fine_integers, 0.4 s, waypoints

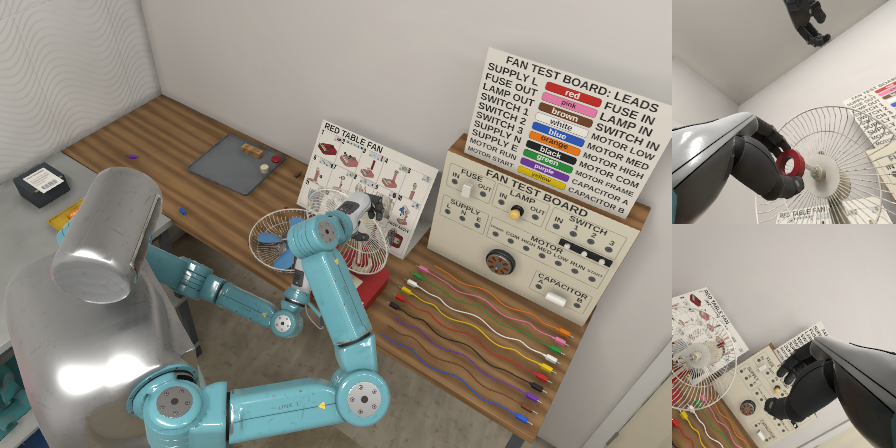R 548 -87 470, 53 1 -85, 76 45 47, 34, tips 15 23 125, 21 71 125, 4 71 126. L 557 67 259, 95 31 2, 12 -32 -94, 39, tips 15 -20 124, 21 -73 126, 4 -74 125. Base. Camera 32 -704 1281, 40 58 -71, 83 -56 2
54847,-8739,46963,13866,22542,4057,3373,1531,2256,12462,2135,7124,12517,364,7134,12565,55725,6692,25928,-15251,7459,-12461,3866,1469,-1975,12432,2112,-7328,12551,374,-7353,12503,0,0,0

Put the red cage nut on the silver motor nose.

54836,-8678,46965,13860,22548,4062,3403,1540,2251,12466,2134,7124,12515,366,7133,12569,56908,6135,26325,-15312,7498,-12470,2413,1571,-3587,12129,2037,-6335,12363,415,-6820,12350,-7,-15,-2
